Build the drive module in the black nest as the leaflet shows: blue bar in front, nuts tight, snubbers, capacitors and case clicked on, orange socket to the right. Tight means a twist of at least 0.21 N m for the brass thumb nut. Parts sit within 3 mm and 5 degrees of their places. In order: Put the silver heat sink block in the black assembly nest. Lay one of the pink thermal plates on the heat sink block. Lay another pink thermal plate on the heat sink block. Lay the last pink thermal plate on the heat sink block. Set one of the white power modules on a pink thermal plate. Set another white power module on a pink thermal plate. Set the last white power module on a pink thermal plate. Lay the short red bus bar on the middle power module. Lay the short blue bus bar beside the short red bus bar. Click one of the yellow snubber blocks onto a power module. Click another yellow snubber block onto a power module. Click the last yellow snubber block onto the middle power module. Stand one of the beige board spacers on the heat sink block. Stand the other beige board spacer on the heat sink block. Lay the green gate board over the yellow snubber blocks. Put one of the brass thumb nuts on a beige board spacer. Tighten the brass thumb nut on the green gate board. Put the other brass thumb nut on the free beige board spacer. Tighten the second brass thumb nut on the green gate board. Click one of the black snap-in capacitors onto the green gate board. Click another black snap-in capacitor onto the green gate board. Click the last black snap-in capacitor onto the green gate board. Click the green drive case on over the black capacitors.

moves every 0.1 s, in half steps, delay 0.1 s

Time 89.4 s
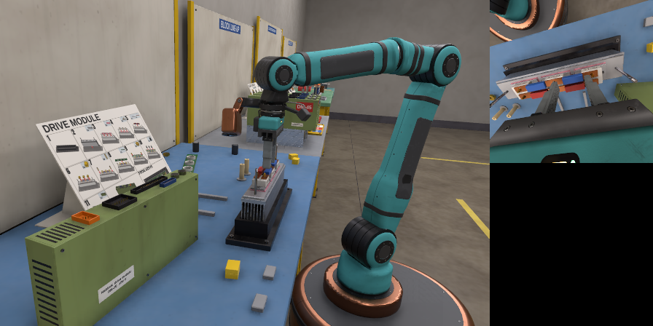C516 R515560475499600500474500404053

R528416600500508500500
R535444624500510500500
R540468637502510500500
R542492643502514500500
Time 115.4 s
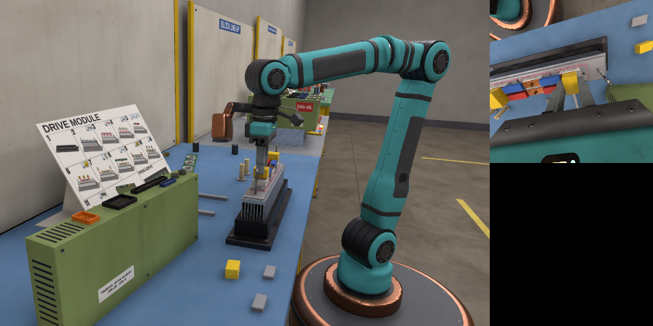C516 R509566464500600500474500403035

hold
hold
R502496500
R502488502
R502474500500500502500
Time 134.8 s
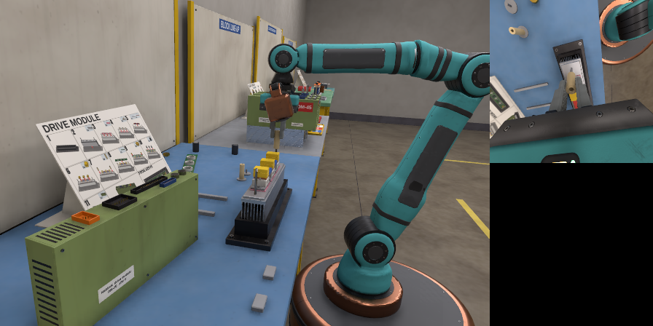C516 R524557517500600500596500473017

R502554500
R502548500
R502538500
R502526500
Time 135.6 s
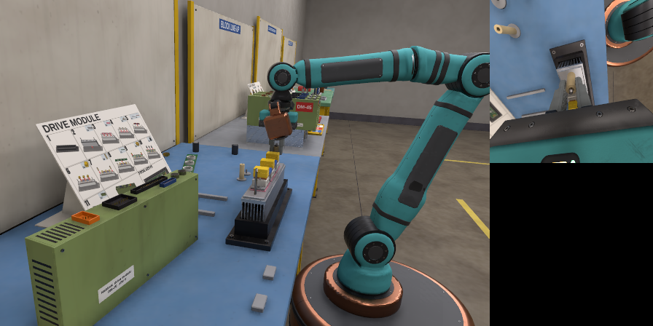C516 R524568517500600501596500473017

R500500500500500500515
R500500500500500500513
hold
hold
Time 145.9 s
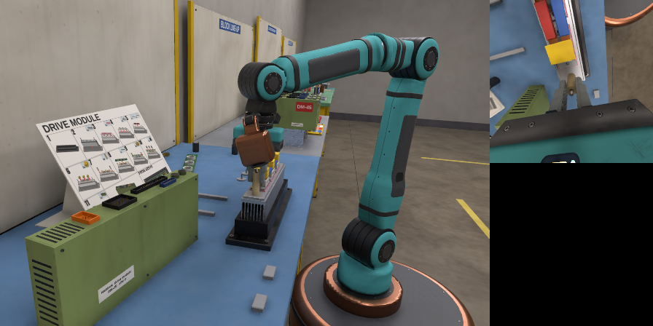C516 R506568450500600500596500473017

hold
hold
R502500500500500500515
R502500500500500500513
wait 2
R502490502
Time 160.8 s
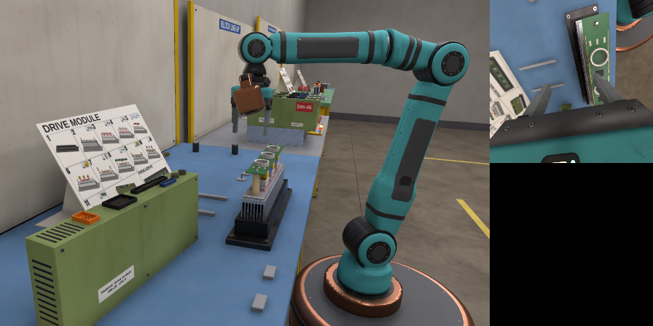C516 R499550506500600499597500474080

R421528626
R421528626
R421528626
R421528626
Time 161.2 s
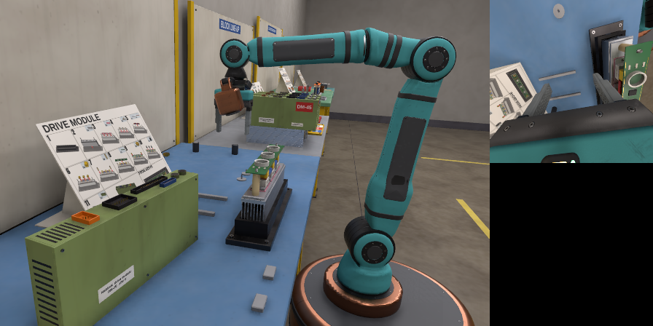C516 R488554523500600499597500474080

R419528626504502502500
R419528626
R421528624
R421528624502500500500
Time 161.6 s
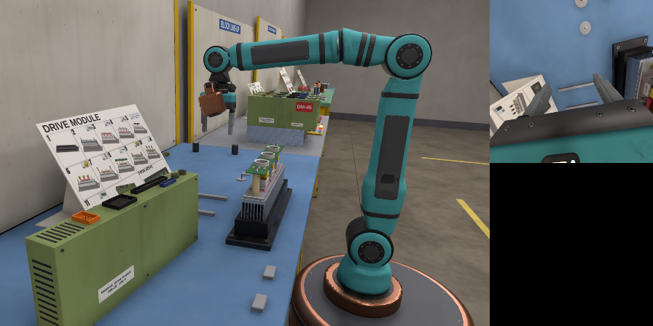C516 R473559546500600499596500473080

R421528624
R419530624
R419530624
R419528624
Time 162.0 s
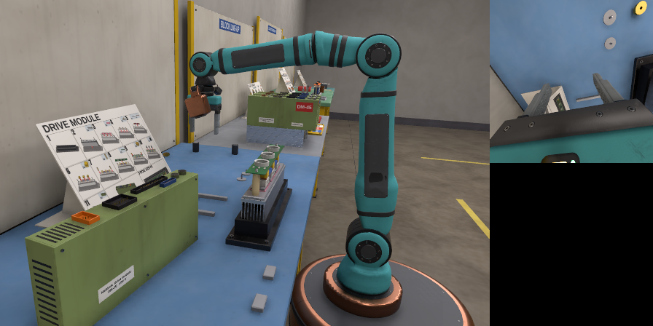C516 R460564566500600499596500473080

R421528624
R421526624
R421528624
R419526624
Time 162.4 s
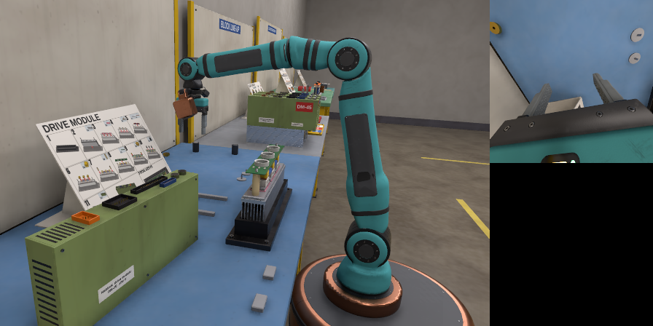C516 R447569586500600499596500473080

R419528624
R419528622
R421532622
R423536618
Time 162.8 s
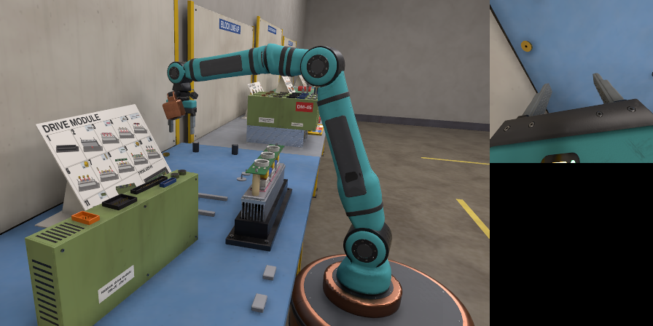C516 R435573603500600499596500473080

R427550612
R434564600
R447574579
R465578554
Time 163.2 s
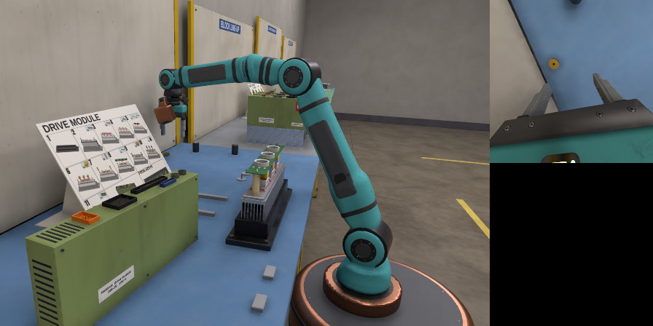C516 R422583623500600499596500473080

R480566529502502502500
R491548512
R498528504
hold
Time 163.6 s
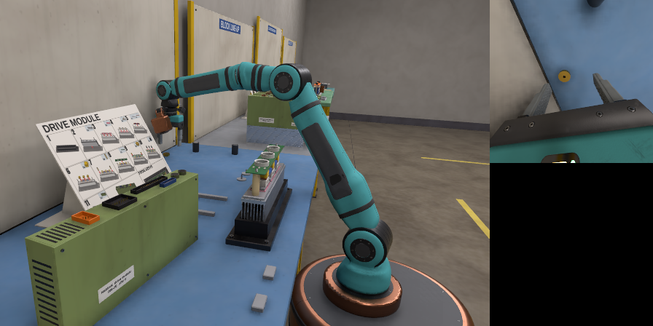C516 R419593627499600500596501472080

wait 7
R500496496
hold
hold
hold
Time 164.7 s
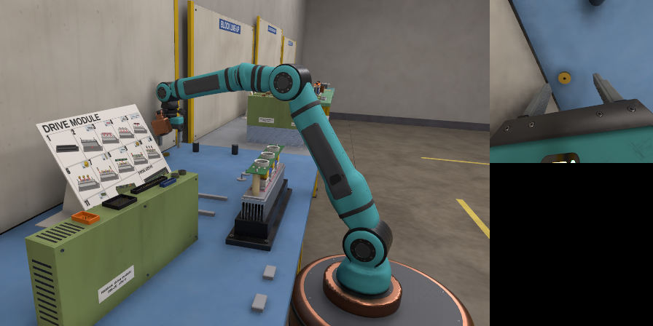C516 R419593627499600500596501472080

R500506496500498498500
R500518494
R500536494
R500546496
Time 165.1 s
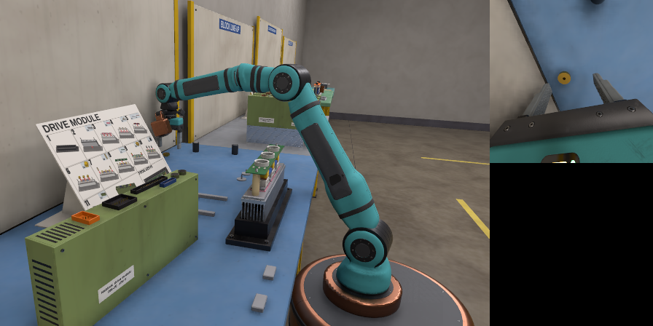C516 R419596626500600500596500473080

R500544496
R502534498
hold
R502504498
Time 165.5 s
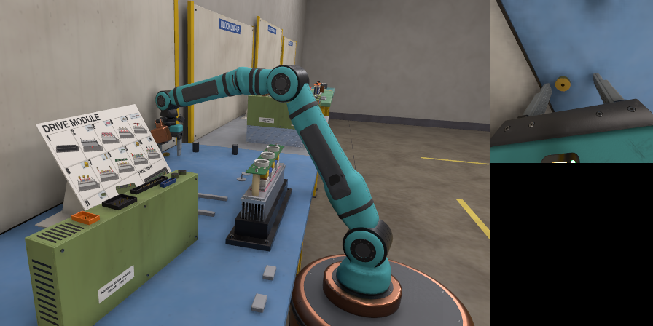C516 R419603626500600500596500473080

hold
R500498498500500500460
R500498498500500500460
R500498498500500500460
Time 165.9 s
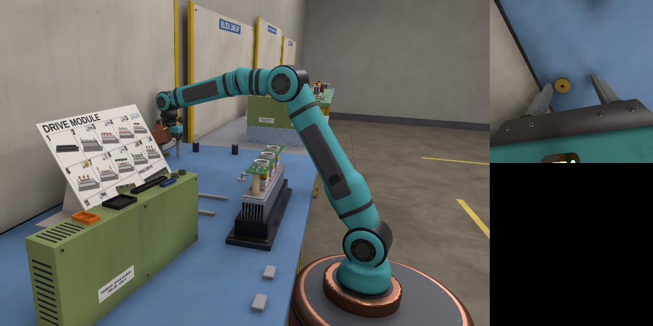C516 R419603626500600500596500473052

R502496498500500500460
R502496498500500500466
hold
hold
hold
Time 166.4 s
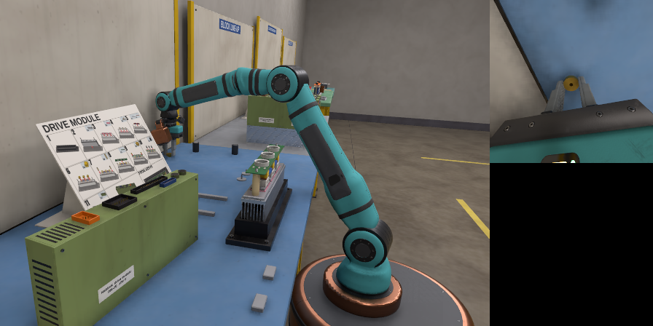C516 R419603626500600500596500473027

R502480498
R502462494
R509428482
R516404465
R532396436
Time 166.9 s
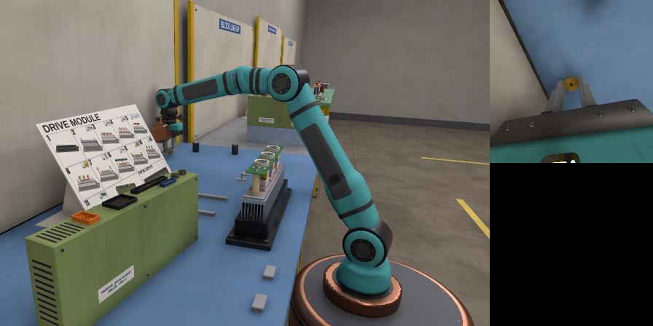C516 R419597625500600500596500473027

R543404410
R557424387
R561442375500498500500
R566456368
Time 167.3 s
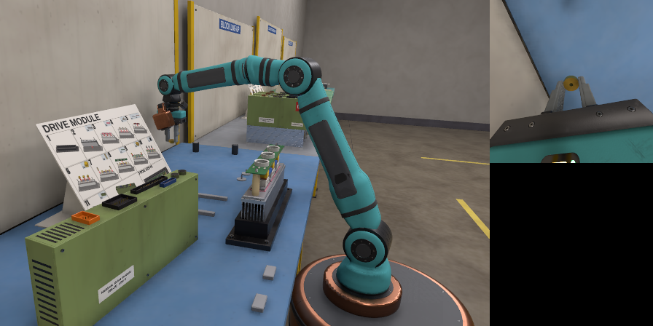C516 R426582611500600500596500473027

R566464368
R566466366498498500500
R568468366498496500500
R568466364
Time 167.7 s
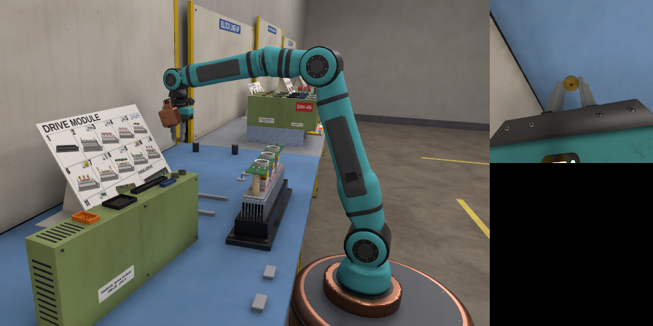C516 R436577590500600500597500474027

R568466364500496500500
R568466366500496500500
R566468366
R566468366498496498500
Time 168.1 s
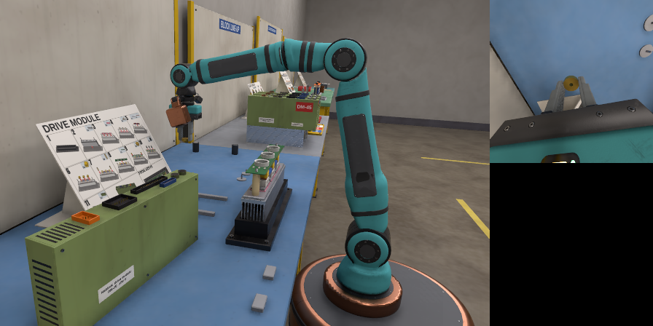C516 R446573571500600501597500476027

R566468366498496498500
R568468366498494498500
R568468366
R568468366498494500500
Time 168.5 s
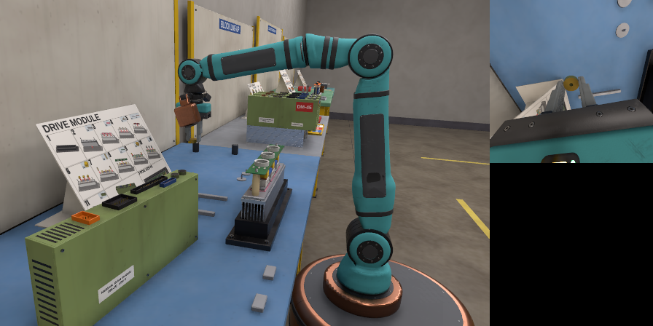C516 R458567547501600501598500479027

R566468366
R566466366498496500500
R566468366498496500500
R566466368498496500500
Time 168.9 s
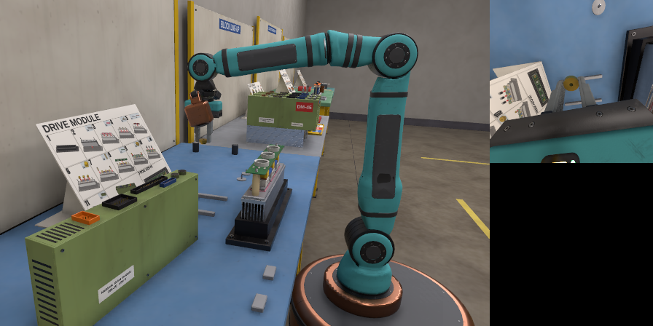C516 R468563526500600501598500481027

R568468368498496500500
R568468366498496500500
R566468366498496500500
R566468366498496500500
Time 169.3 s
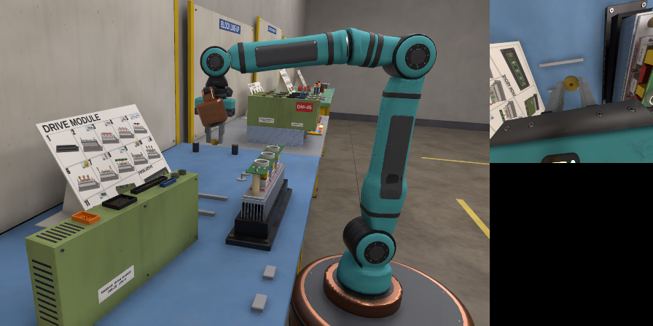C516 R479558504500600501599500484027

R566468366498496500500
R568466366498496500500
R566466366
R566466366
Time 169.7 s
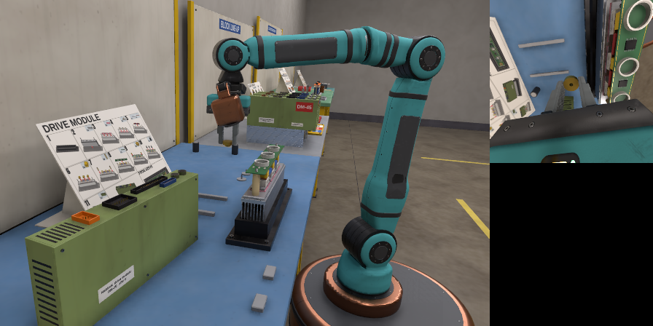C516 R489553483500600501599500486027

R566468366498498500500
R566476368
R563488373
R552512397498498498500
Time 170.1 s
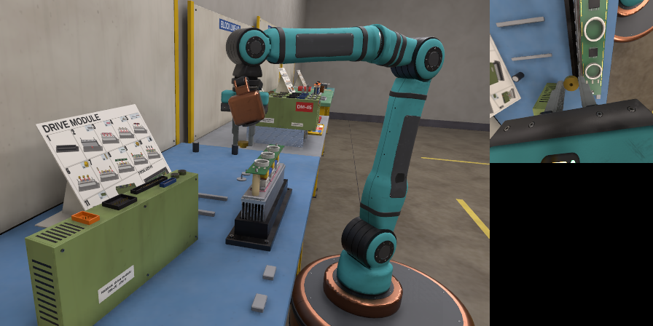C516 R500549462500600501599501487027

R538536424
R521544457
R509540480
R504522494
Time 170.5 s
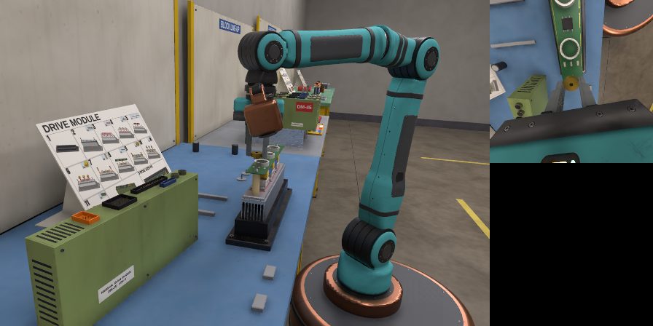C516 R506554450501600501599500487027

R502510500
hold
hold
hold
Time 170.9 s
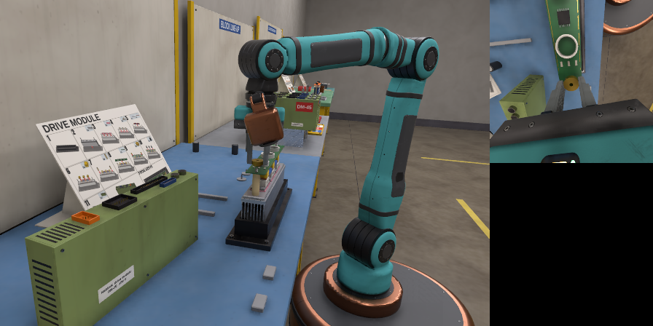C516 R506556449501600500599499487027

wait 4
R504498502
R504498504
hold
hold
hold
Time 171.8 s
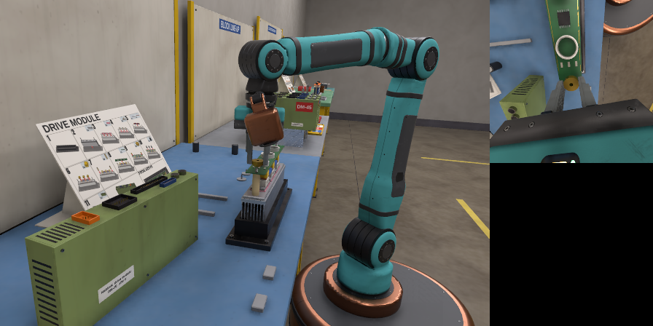C516 R506556450501600500599499487027

hold
R500502500500500502500
R500506500
R500508500
R502510500
R502508500
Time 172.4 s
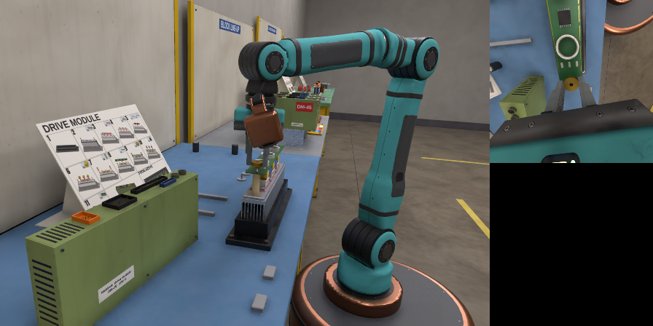C516 R505558449500600500599500487027

R502508500
hold
R502502500
hold
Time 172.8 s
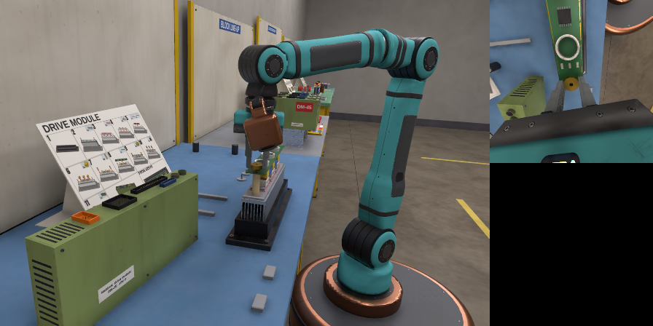C516 R505559449500600500599500487027

hold
R502498500
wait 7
R502500500500542502504
R502502500500584502500
R502502500500622502500
R502502500500634502500
R502502500500636500500
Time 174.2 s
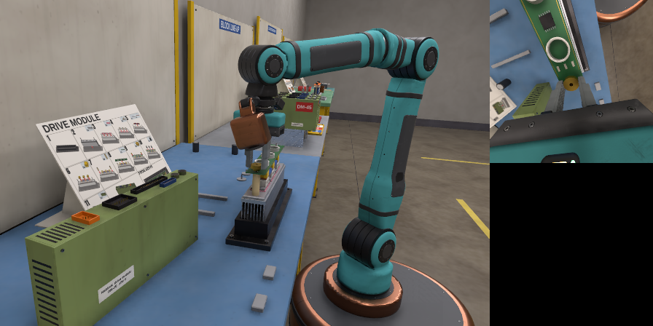C516 R505559449500600500589500455027

R504502500500636500500
R504502500500636500500
R504502500500636502500
R504502498500636502500
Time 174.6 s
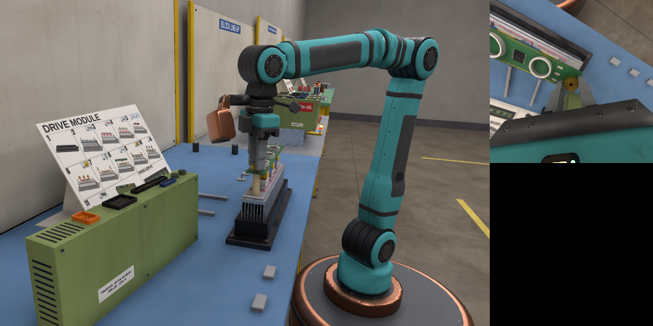C516 R505559450500600500534500406027

R504502498500636500500
R504502498498636500500
R502502498498638500500
R502502498498638500500
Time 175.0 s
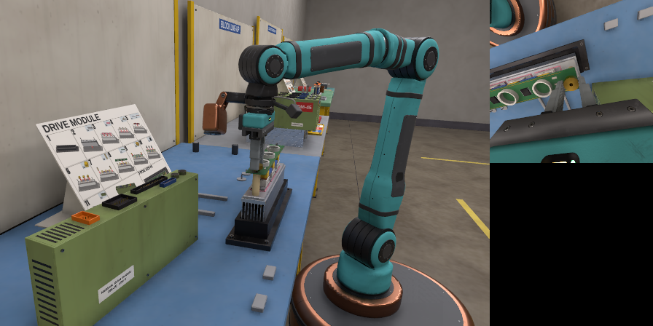C516 R505559450500600500452500412027

R502502498498638500500
R502502496498636500500
R502502496498636500500
R502502496498636500500
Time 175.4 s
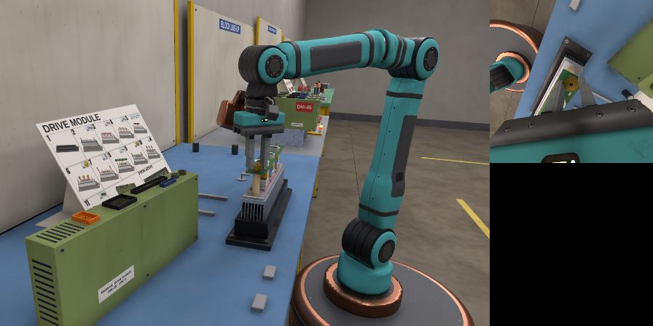C516 R505559450500600500405500470027

R502502496498636500500
R502502496498636500500
R502502496500630500500
R502502496500594500500
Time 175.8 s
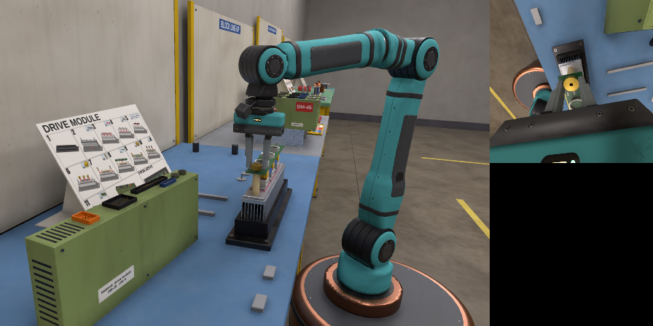C516 R506559450500600500410500543027

R500502496500554500500
hold
hold
hold
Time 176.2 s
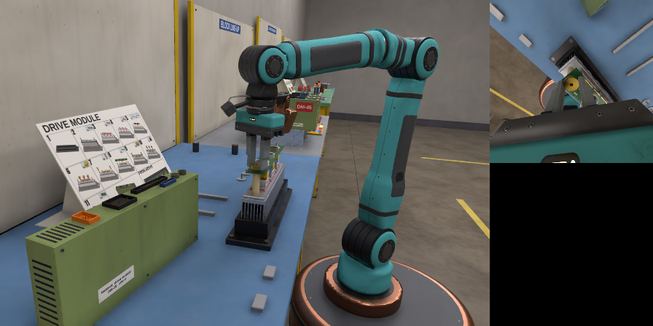C516 R506559450500600501428500570027

hold
R502498500500500500500
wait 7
R502500498498456502515
R500502498498412502510
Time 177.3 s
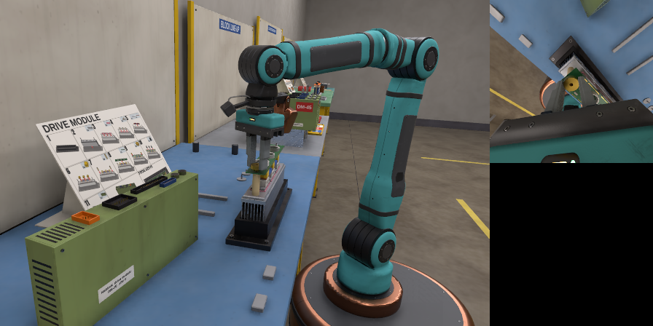C516 R506559450500600501426500568031

R500502498498372500500
R500500500500358500500
R502498500500352500500
R502498500500352502500
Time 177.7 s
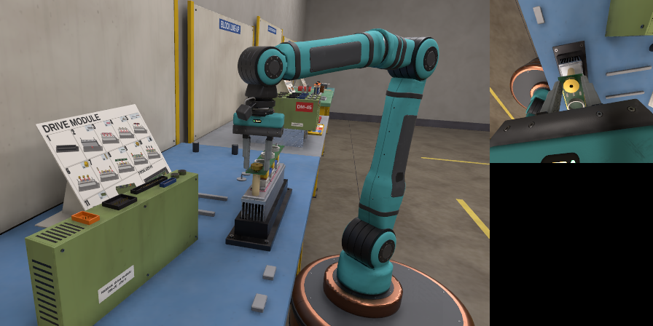C516 R505560449500600500400500500037

R504498500500350502500
R502498500500352502500
R502498502502350500500
R502498502502352500500
